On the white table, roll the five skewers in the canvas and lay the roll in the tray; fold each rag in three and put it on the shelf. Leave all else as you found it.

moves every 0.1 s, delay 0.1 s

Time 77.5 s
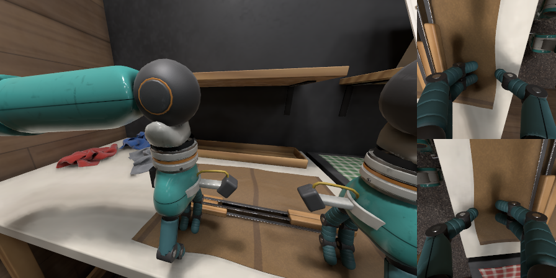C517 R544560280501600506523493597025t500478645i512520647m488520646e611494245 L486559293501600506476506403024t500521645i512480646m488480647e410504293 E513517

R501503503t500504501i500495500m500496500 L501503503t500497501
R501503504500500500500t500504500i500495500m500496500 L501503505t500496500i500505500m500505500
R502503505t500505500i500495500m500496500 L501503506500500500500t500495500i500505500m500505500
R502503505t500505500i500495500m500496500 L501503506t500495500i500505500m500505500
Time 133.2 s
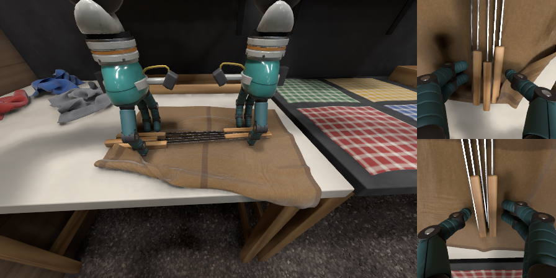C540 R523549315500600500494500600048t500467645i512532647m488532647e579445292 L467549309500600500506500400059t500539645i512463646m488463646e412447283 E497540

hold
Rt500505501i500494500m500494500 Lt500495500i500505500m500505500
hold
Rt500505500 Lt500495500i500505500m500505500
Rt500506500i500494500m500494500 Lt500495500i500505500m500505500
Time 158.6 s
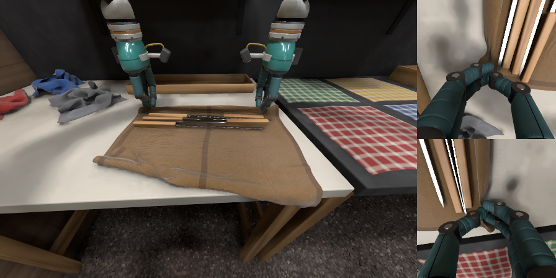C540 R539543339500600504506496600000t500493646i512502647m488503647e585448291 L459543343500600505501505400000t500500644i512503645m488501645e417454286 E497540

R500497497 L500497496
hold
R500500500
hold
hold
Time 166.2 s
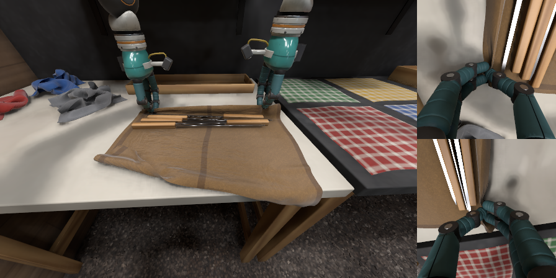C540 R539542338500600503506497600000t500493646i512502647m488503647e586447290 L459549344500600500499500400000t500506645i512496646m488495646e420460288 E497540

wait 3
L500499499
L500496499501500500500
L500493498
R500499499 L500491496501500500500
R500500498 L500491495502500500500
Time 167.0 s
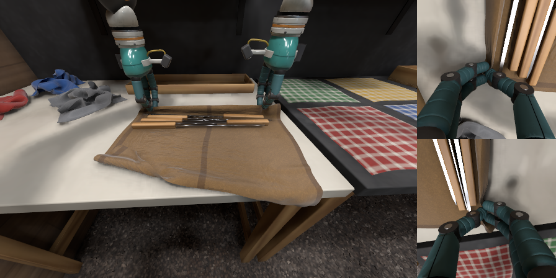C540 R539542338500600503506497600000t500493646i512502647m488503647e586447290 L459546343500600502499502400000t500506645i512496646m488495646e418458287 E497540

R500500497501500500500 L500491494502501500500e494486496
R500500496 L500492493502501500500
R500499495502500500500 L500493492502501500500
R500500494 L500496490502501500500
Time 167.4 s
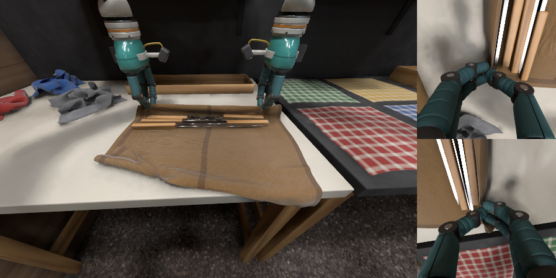C540 R539542337500600505506495600000t500493646i512502647m488503647e587446289 L459543340500600505498505400000t500506645i512496646m488495646e415453285 E497540

R499499492501499500500 L500497490
R500499491501499500500 L500498489501500500500
R500499490501499500500 L500499489501500500500
R500499490502499500500e502491497 L500499489501500500500
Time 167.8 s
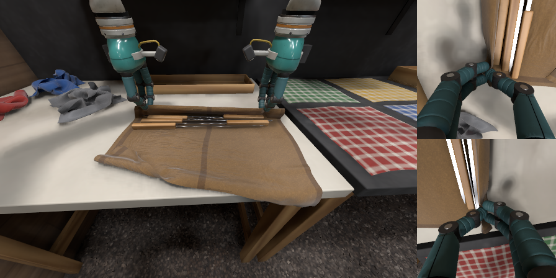C540 R539542333500600507505493600000t500493646i512502647m488503647e589444288 L458542336500600507497507400000t500506645i512496646m488495646e412450284 E497540

R500499490 L500499489501500500500
R500500490 L501499489501500500500
R500501490501500500500 L500500489501500500500
R500501491 L500501490501500500500
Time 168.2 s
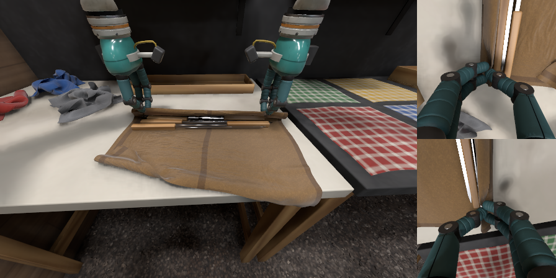C540 R539542329499600509505491599000t500493646i512502647m488503647e590441287 L459542331500600509497509400000t500506645i512496646m488495646e409448282 E497540

R500501491 L500501489
R500501490 L500502489
R500501490501500500500 L500502489501500500500
R499502490 L501502489
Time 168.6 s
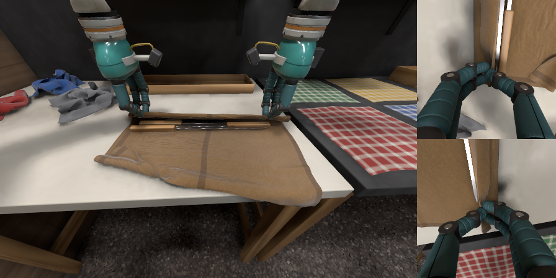C540 R539542324499599510505490599000t500493646i512502647m488503647e591440286 L458543326500599510497510401000t500506645i512496646m488495646e407447281 E497540

R500503490 L501502489e499495498
R500504491 L500503490
R500504491 L500503490
R500504491 L500504489
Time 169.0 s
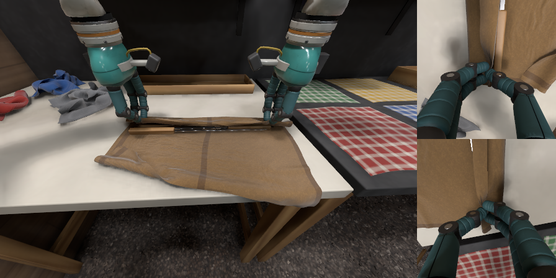C540 R539544320500599510505490599000t500493646i512502647m488503647e592440286 L459544322500599510497510401000t500506645i512496646m488495646e406446280 E497540

R500503491 L500503491
R500502493 L500503493
R500502496 L500502495
R500501498 L500501497
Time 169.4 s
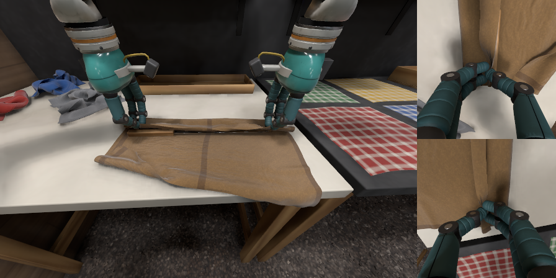C540 R539545317499599510505490599000t500493646i512502647m488503647e592440286 L459545318500599510497510401000t500506645i512496646m488495646e405445280 E497540

hold
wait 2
R501501500 L500501500
R501502499 L500501499
R500503499 L500502499
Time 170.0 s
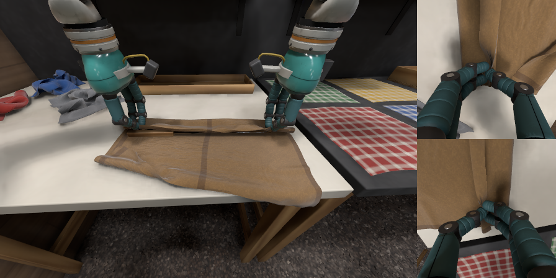C540 R539545317499599510505490599000t500493646i512502647m488503647e592440286 L459545318500599510497510401000t500506645i512496646m488495646e405446280 E497540

R500502499 L500502499
hold
hold
hold
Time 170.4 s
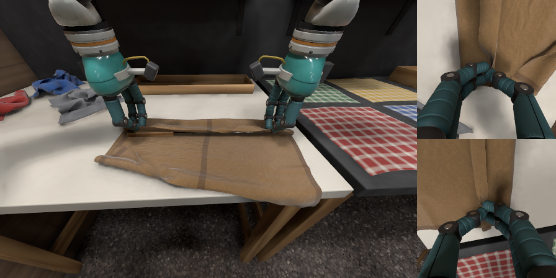C540 R539546317499599510505490599000t500493645i512502647m488503647e592440286 L459546318500599510497510401000t500506645i512496646m488495646e405446280 E497540

L500500500
Rt500518489i500486492m500487492 Lt500483489i500513493m500513493
R500499500t500499497i500506498m500506498 L500499500t500499497i500498498m500499498
Rt500482499i500520499m500517499 L500499499t500513500i500486500m500487500
R500499500t500478501m500525501 Lt500516501i500483501m500484501
R500499499t500479501i500523500m500522501 L500499500t500516502i500484502m500485502
R500498499t500490501i500513501m500512501 L500498500t500507501i500492501m500493501
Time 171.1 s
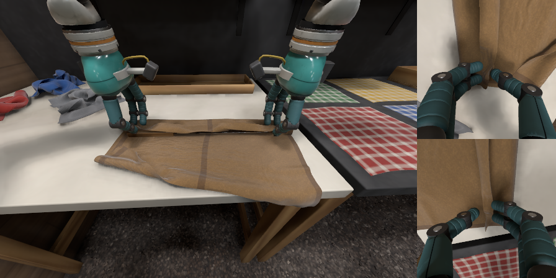C540 R539545316499599510505490599032t500474645i512521646m488524647e592440286 L459545317500599510497510401022t500520645i512481646m488481646e405445279 E497540

Rt500497500 Li500498500
R499499500i500502500 L500499500
Rt500501500 L500499500
R500499500
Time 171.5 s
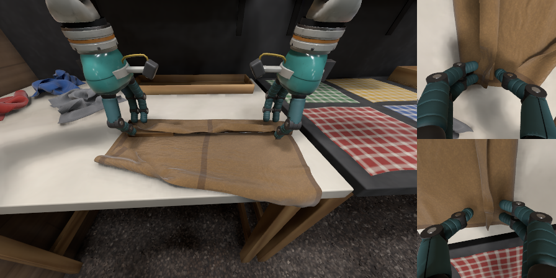C540 R539545316499599510505490599040t500470645i512528646m488528647e592440285 L459545317500599510497510401026t500522646i512479646m488479646e405445279 E497540

hold
hold
hold
R500498500e497496500 L500498500
R500496501499500500500 L500496500499501500500
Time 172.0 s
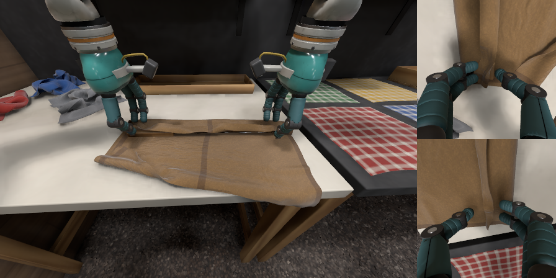C540 R539544316499599510505490599040t500471645i512528646m488528647e592439285 L459544317500599510497510401026t500522646i512479646m488479646e405445279 E497540

R500495501 L500495501498502500500
R500495500498500500500 L500495501498502500500
R500494501 L500495501
R500495501499500500500 L499495501499501500500
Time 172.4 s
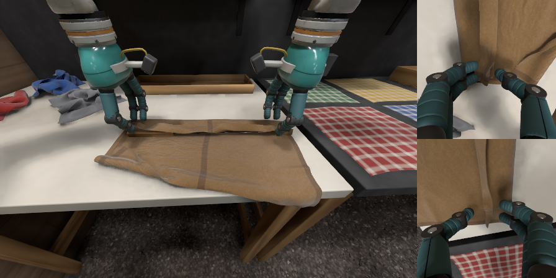C540 R539542317499600508504492600040t500471645i512528646m488528647e592438285 L459542318500600508495508400026t500522646i512479646m488479646e405444279 E497540

R500497500499500500500 L500497500499501500500
L500499500
hold
hold
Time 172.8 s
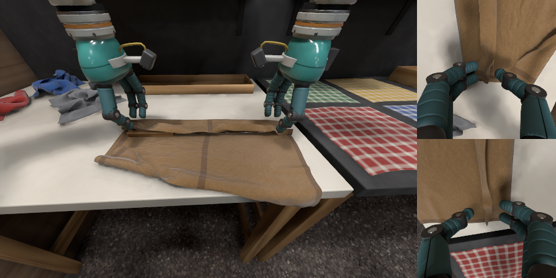C540 R539541317499600507504493600040t500471645i512528646m488528647e593438285 L459541318500600507494507400026t500522646i512479646m488479646e404444279 E497540

R499500495 L500500498499502500500
R499499488499500499500 L500499495499503500500
R499498480497501499500 L500499492498505500500
R499498473496501500500 L500498489497508500500
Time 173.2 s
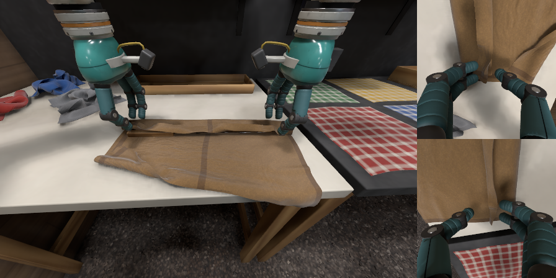C540 R538541311500600505505495600040t500471645i512528646m488528647e593437284 L458541316500600505489505401026t500522646i512479646m488479646e404444278 E497540

R499498470497501500500 L500498487496509500500
R499498470497501500500e502493497 L500498487497509501500e499496499
R498501470496501500500e500495498 L499500488497508501500e499496499
R498504470496501500500e500499500 L499503487497508500500e497500498
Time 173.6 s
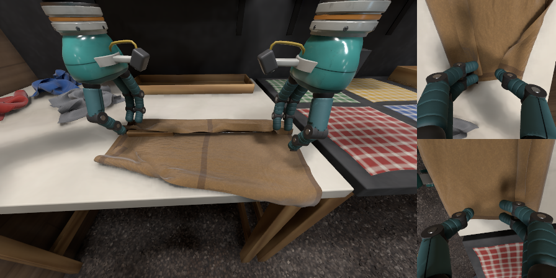C540 R538540296500600499507501600040t500471645i512528646m488528647e594434283 L458540309500600500475500403026t500522646i512479646m488479646e403443278 E497540

R499506471497500500500e500501500 L499505487498509499500e496501498
R499508471497500500500e499503502 L500508486499509500500
R499508470497501500500e499504502 L500507487499508500500
R499508472497501500500e497505503 L500506488498508500500
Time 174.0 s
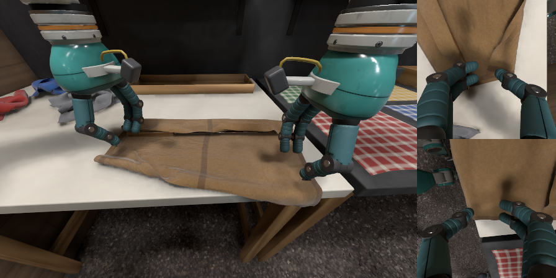C540 R537543285500600496507504600040t500471645i512528646m488528647e594435283 L458543304500600498463498407026t500522646i512479646m488479646e402443277 E497540

R499506479497500500500 L499505491499506500500
R499505485 L499505493499504500500
L500501497
R500501498 L500500499500501500500
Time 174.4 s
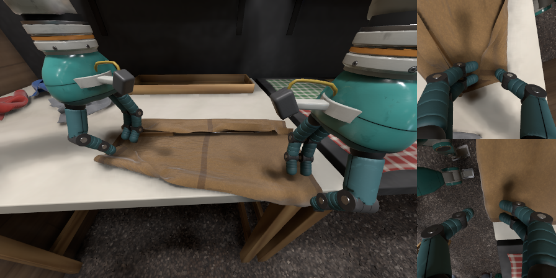C540 R537545278500600493507507599040t500471645i512528646m488528647e593437284 L458544301500600497457497410026t500522646i512479646m488479646e401444277 E497540

R500500500
hold
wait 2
R500501500 L501501499500501500500t500498500i500501500m500501500
R500502499 L502502498500503500500t500491497i500506498m500506498
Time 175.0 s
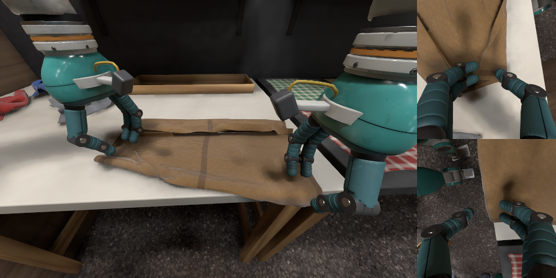C540 R537545278500600493507507599040t500471645i512528646m488528647e593437284 L458544301500600497457497410026t500522646i512479646m488479646e401444277 E497540

R500503497 L503504497501505500500t500497499i500502499m500502499
R500504496 L504506497502506500500t500491497i500507498m500507498
R500506498 L503507497501505500500t500500501i500500501m500500501
R500507499 L501508498t500495499i500504500m500504500
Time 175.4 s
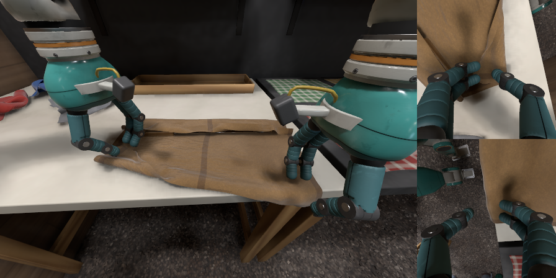C540 R537547277500600493507507599040t500471645i512528646m488528647e592438285 L459546300500600498450499413014t500515643i512484645m488484645e402445278 E497540

R500505500 L500507499t500505502i500497502m500497502
R500503500 L500504500
R500502500 L500501500i500497501m500497501
hold
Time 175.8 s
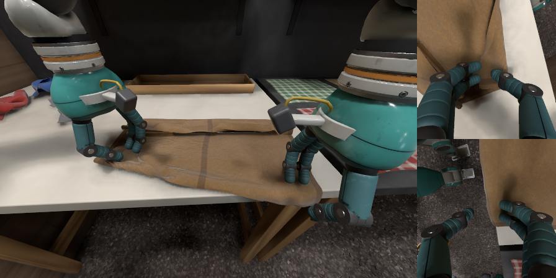C540 R537549277500600493507507600040t500471645i512528646m488528647e592440286 L459549299500600498449499414020t500518645i512482647m488482647e402446278 E497540

hold
hold
R500500504 Lt500495500i500506500m500506500
R500500509 L499500499
R501500511
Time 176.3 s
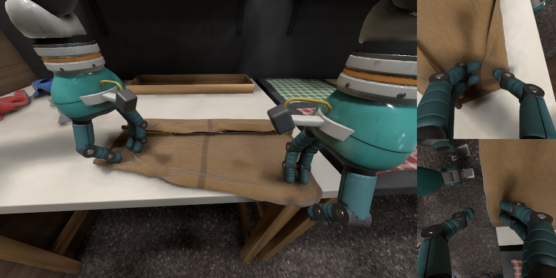C540 R537549279500600493507507600039t500471645i512528646m488527647e592440286 L459549299500600498449498414013t500515645i512485647m488485647e402447278 E497540

R501500510 L499500499t500495500i500506500m500506500
R501501510 Li500506500m500506500
R500501510 L499500499t500495500i500506500m500506500
R500500510m500501500 L499500498t500495500i500506499m500506499
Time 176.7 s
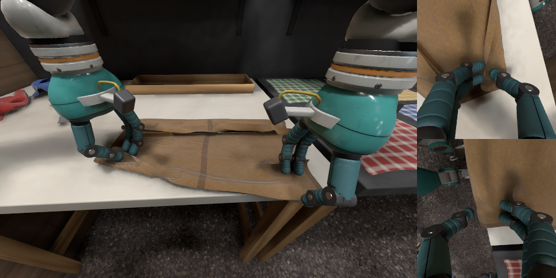C540 R537549283500600493507507599039t500471645i512528646m488527647e593440285 L459549299500600498449499414002t500511645i512492647m488492647e402446278 E497540

R501500510m500502500 Lt500495500i500506499m500506499
R501500510e498498500 L500500499t500495500i500506500m500506500
R501500510m500501500 L500500499t500495500
R501500510 L499501499t500494500i500505500m500505500
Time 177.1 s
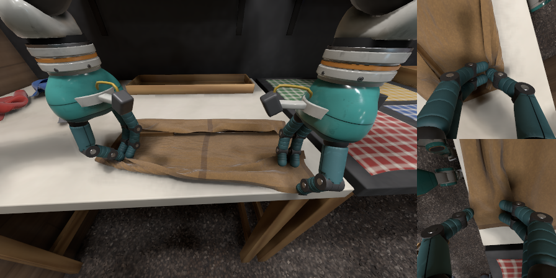C540 R537549287500600493507507599040t500471645i512528646m488528646e592439285 L459549298500600498449499414000t500508646i512495647m488496647e402446278 E497540

R501501510 L499501498t500493497i500506497m500506497
R500500511500501500500 L499501498t500483491i500515493m500514493
R500500510 Lt500475484i500522488m500521488
L499501499t500474484i500523488m500521489
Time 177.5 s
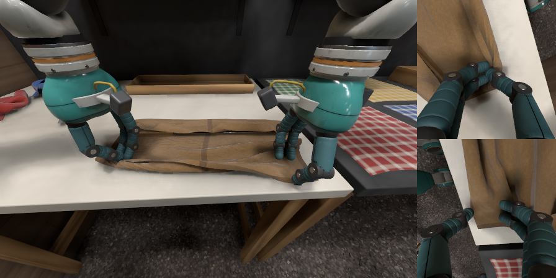C540 R538549292500600493508507599040t500471645i512528646m488528646e592440286 L458549298500600498449499414000t500503645i512498647m488500646e401446278 E497540

R500500502 Lm500517490
Lt500478486
Li500516490
hold
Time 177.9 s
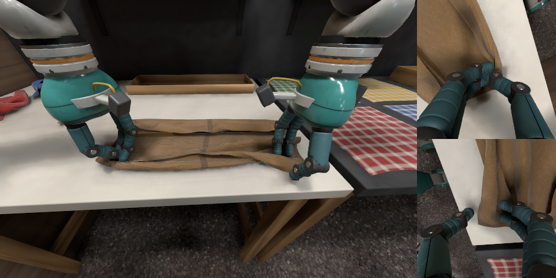C540 R538549293500600493508507599040t500471645i512528646m488528646e593440286 L458549297500600498449499414000t500500644i512504645m488502645e401446277 E497540

hold
R500501501502500500500t500504500i500497500m500496500
R501501502503500500500t500505500i500496500m500495500
R501501502504500500500
R500501503504500500500t500505500i500496500m500496500
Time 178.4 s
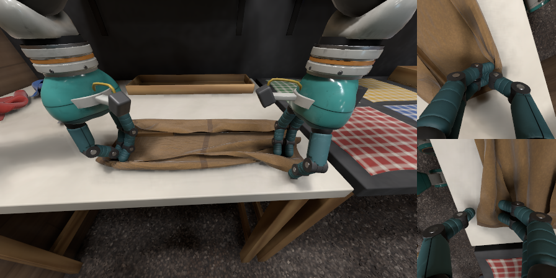C540 R538549293500600497508503600032t500475645i512524646m488524646e593440286 L458549297500600498449499414000t500500644i512504645m488502645e401446277 E497540

R500500503t500505500i500496500m500496500
R500500503501500500500t500505500m500496500
R500500503501500500500t500505500i500496500m500496500
R500500503t500505500m500496500
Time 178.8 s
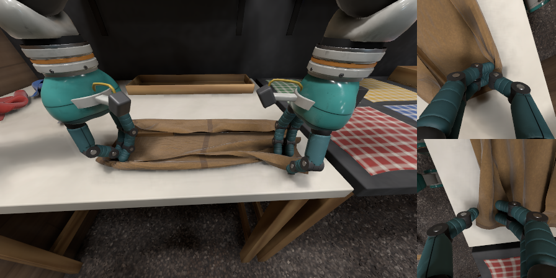C540 R538549295500600500508500600022t500481645i512520646m488519646e592440286 L458549297500600498449498414000t500500644i512504645m488502645e401446277 E497540

R500500504t500505500i500496500m500496500
R500500504t500505500m500496500
R500500503t500505500i500497500m500496500
R500500503t500505500i500497500m500496500
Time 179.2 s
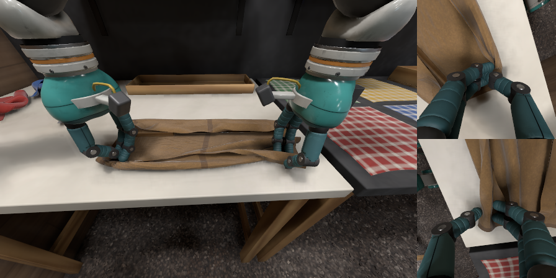C540 R538549296500600500508500600012t500487645i512517646m488515646e592440286 L458549297500600498449499414000t500500644i512504645m488502645e401446277 E497540

R500500503t500505500i500497500m500496500
R501500503t500505500i500497500m500496500
R501500503t500505500i500497500m500496500
R500501503t500505500i500497501m500496500
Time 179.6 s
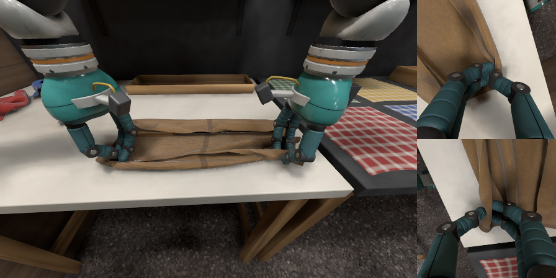C540 R538549297500600500508500600003t500492645i512514646m488511646e593440286 L458549297500600498449499414000t500500644i512504645m488502645e401446277 E497540

R500501502t500505500i500497501m500496500
Rt500505500i500496500m500496500
Ri500495500m500495500
Rt500502499i500494500m500494500
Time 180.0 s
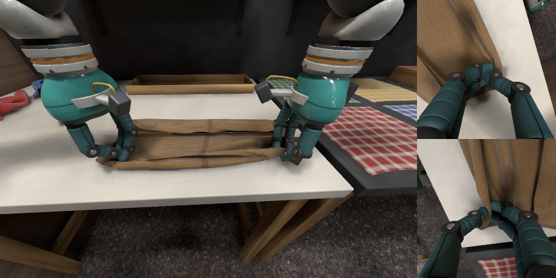C540 R538549298500600500508500600000t500495646i512511647m488509647e592440286 L458549297500600498449499414000t500500644i512504645m488502645e401446277 E497540

Ri500494500m500496500
Ri500493499m500499499
Ri500492499
Rt500507497i500495498m500494498
Rt500517492i500488494m500487495
R500501499t500525485i500481489m500480490 L500500501
